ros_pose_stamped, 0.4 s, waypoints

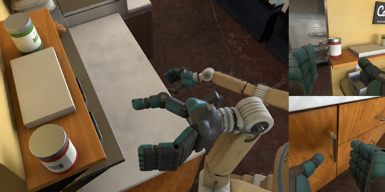R 767 -465 781, 85 18 -49, 21 -98 0, 72, tips 0 -51 181, 43 47 184, 14 47 184, -14 47 184, -43 47 184. L 619 286 1598, 88 47 2, 47 -88 -1, 120, tips 0 74 180, 43 -72 184, 14 -72 184, -14 -72 184, -43 -72 184. Camera 496 554 2164, 23 -52 -82, -94 -35 -4
right_pose: {position: {x: 0.7670, y: -0.4650, z: 0.7808}, orientation: {x: -0.858, y: -0.090, z: -0.502, w: 0.053}}
right_gripper: {position: 0.0719}
right_thumb: {thumb_x: 0.0000, thumb_y: -0.0505, thumb_z: 0.1805}
right_index: {index_x: 0.0427, index_y: 0.0472, index_z: 0.1836}
right_middle: {middle_x: 0.0142, middle_y: 0.0472, middle_z: 0.1836}
right_ring: {ring_x: -0.0142, ring_y: 0.0472, ring_z: 0.1836}
right_little: {little_x: -0.0427, little_y: 0.0472, little_z: 0.1836}
left_pose: {position: {x: 0.6188, y: 0.2864, z: 1.5979}, orientation: {x: -0.681, y: -0.164, z: -0.692, w: 0.175}}
left_gripper: {position: 0.1200}
left_thumb: {thumb_x: 0.0000, thumb_y: 0.0741, thumb_z: 0.1803}
left_index: {index_x: 0.0427, index_y: -0.0717, index_z: 0.1836}
left_middle: {middle_x: 0.0142, middle_y: -0.0717, middle_z: 0.1836}
left_ring: {ring_x: -0.0142, ring_y: -0.0717, ring_z: 0.1836}
left_little: {little_x: -0.0427, little_y: -0.0717, little_z: 0.1836}

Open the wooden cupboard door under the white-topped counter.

right_pose: {position: {x: 0.8027, y: -0.4560, z: 0.7573}, orientation: {x: -0.859, y: -0.089, z: -0.502, w: 0.051}}
right_gripper: {position: 0.0471}
right_thumb: {thumb_x: 0.0000, thumb_y: -0.0398, thumb_z: 0.1806}
right_index: {index_x: 0.0427, index_y: 0.0383, index_z: 0.1837}
right_middle: {middle_x: 0.0142, middle_y: 0.0383, middle_z: 0.1837}
right_ring: {ring_x: -0.0142, ring_y: 0.0383, ring_z: 0.1837}
right_little: {little_x: -0.0427, little_y: 0.0383, little_z: 0.1837}
left_pose: {position: {x: 0.6200, y: 0.2865, z: 1.5971}, orientation: {x: -0.681, y: -0.164, z: -0.692, w: 0.175}}
left_gripper: {position: 0.1198}
left_thumb: {thumb_x: 0.0000, thumb_y: 0.0749, thumb_z: 0.1808}
left_index: {index_x: 0.0427, index_y: -0.0716, index_z: 0.1837}
left_middle: {middle_x: 0.0142, middle_y: -0.0716, middle_z: 0.1837}
left_ring: {ring_x: -0.0142, ring_y: -0.0716, ring_z: 0.1837}
left_little: {little_x: -0.0427, little_y: -0.0716, little_z: 0.1837}
